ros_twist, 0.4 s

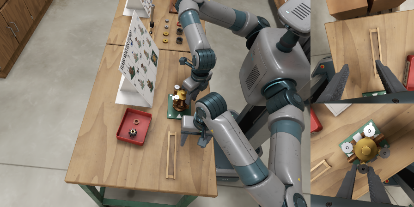R 432 160 128, -1 -1 -100, -75 -66 1, 27. L 451 395 172, 0 0 -100, 100 -6 0, 67. Base. Camera 633 735 944, -4 -56 -83, -100 -2 6

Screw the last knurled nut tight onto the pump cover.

right_twist: {linear: {x: 0.032, y: -0.079, z: -0.001}, angular: {x: 0.00, y: 0.00, z: 0.00}}
right_gripper: {position: 0.027}
left_twist: {linear: {x: 0.000, y: 0.003, z: -0.001}, angular: {x: 0.00, y: 0.00, z: 0.00}}
left_gripper: {position: 0.067}
cmd_vel: {linear: {x: 0.000, y: 0.001}, angular: {z: 0.002}}
